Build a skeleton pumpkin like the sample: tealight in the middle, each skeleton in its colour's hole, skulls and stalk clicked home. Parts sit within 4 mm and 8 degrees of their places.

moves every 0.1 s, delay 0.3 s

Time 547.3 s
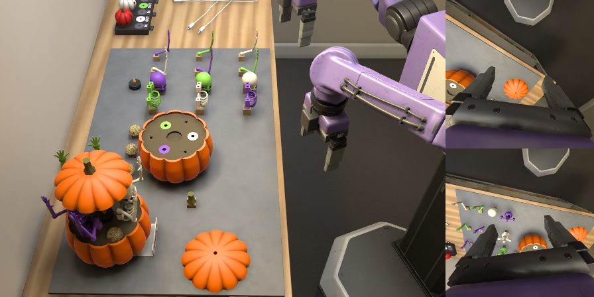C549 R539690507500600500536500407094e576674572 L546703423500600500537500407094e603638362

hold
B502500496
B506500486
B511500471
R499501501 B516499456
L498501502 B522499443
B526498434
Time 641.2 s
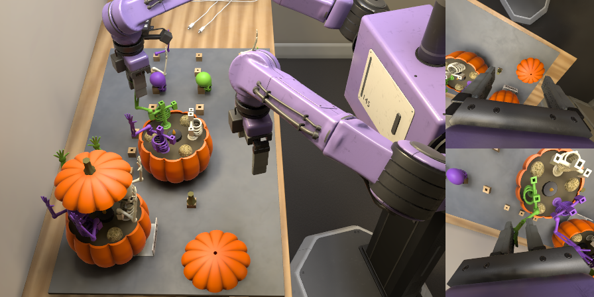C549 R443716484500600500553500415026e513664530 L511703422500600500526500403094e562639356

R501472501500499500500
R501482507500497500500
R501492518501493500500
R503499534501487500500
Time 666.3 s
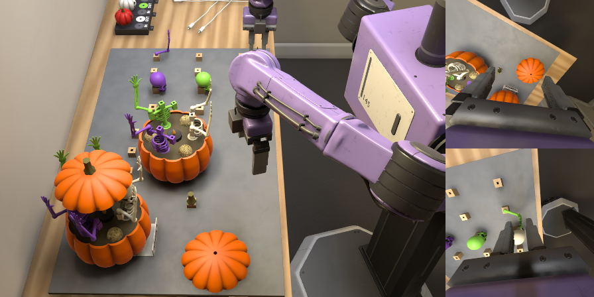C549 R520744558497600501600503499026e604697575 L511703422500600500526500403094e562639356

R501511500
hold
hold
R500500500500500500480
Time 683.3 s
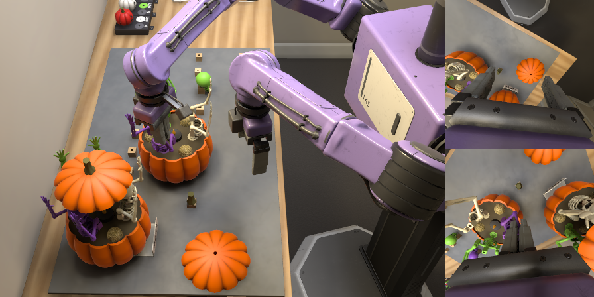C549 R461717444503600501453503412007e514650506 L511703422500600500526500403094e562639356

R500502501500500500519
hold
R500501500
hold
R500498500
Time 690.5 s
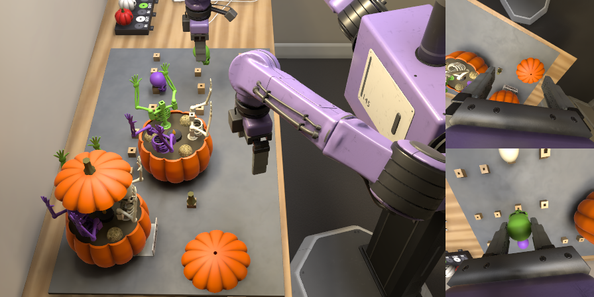C549 R479730538499600500507500400043e554680576 L511703422500600500526500403094e562639356

R474437434499432501500
R474444434498431501500e459463454
R475453434498431501500e460472451
R475469434498431501500e460484449
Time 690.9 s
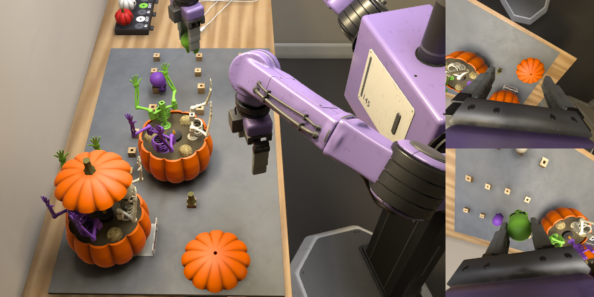C549 R472709523499600500561500421043e542666568 L511703422500600500526500403094e562639356

R475485435499432500500e463493449
R477500441499438500500e466503453
R479513449499446500500
R485530464499461501500
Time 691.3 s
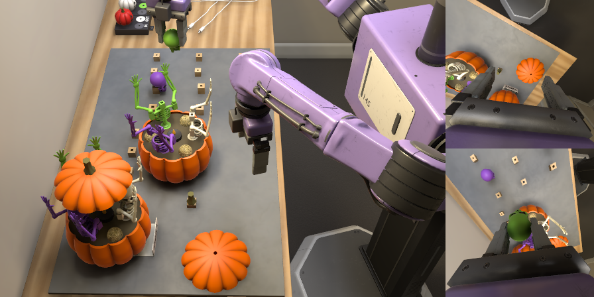C549 R465695505500600498596499474043e529655553 L511703422500600500526500403094e562638356

R491545478499475501500
R496553491
R498554498
R499542500e497520506
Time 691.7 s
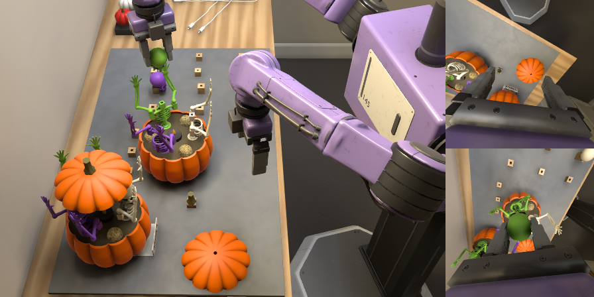C549 R458694487502600498592499539043e519656539 L511703422500600500526500403094e562639356

R500528500
R500514500
hold
hold
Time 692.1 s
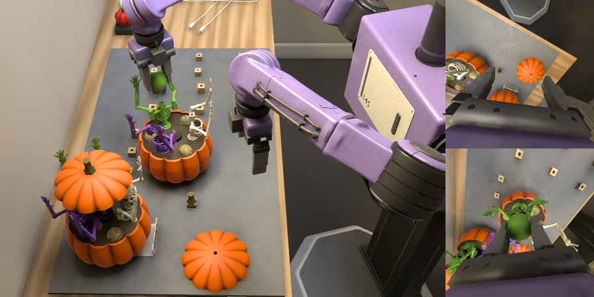C549 R456711483502600498585500553043e517663540 L511703422500600500526500403094e562639356

hold
hold
R501501500
R501501499
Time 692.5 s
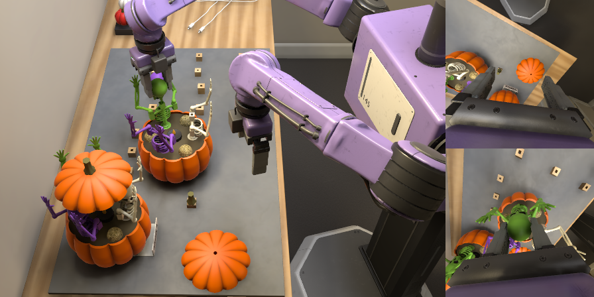C549 R456715483502600497585500552043e517665540 L511703422500600500526500403094e562639356

R501503499
R501505499
R500507499
R500508500
R500508500
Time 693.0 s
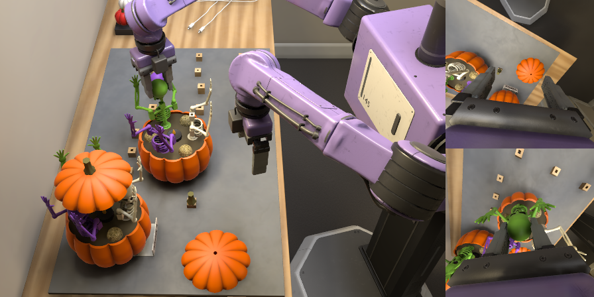C549 R456715483502600497585500552043e517665541 L511703422500600500526500403094e562639356

R500508500
R500507500
R500507500
hold
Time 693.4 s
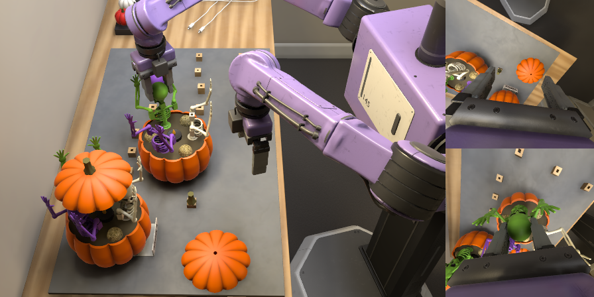C549 R456718482502600497585500552043e517666541 L511703422500600500526500403094e562639356

hold
R500500500
hold
hold
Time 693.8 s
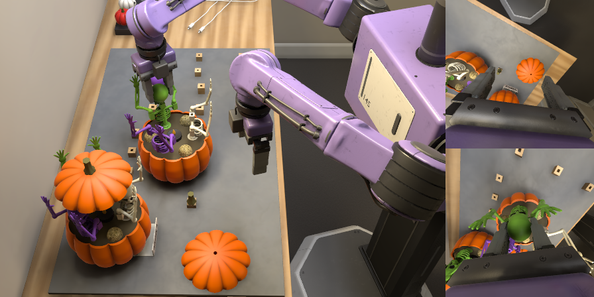C549 R456719482502600497585500552043e517667541 L511703422500600500526500403094e562639356

hold
hold
hold
R500501500
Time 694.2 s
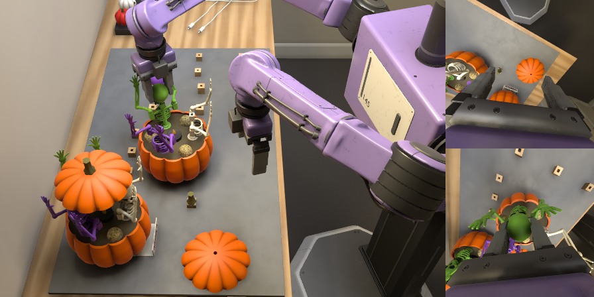C549 R456719482502600497585500552043e517667541 L511703422500600500526500403094e562639356

R500503500
R500505500
R500506500
R500508500
R500510500
R500512501
R499514501
